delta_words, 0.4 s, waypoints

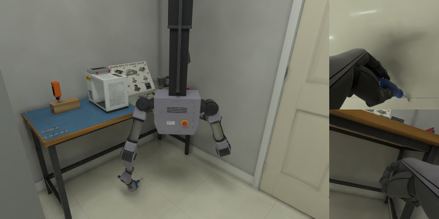R 246 800 1644, -59 79 16, -42 -47 78, 0, tips 33 78 95, 26 110 121, 5 40 64, -11 38 58, -27 36 55. L -252 1281 1384, 28 42 86, -3 -90 44, 18, tips 15 -28 124, 22 -59 126, 5 -63 125, -12 -43 56, -28 -40 51. Base. Camera 1353, 0 38 92, 100 -1 0

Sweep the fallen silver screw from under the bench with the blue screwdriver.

R right 0t500500500i500500500m500500500r500500500l500499501 L right 10 near 11 tipright 1 close 15t504466486i498518493m500517492r500500500l500500500
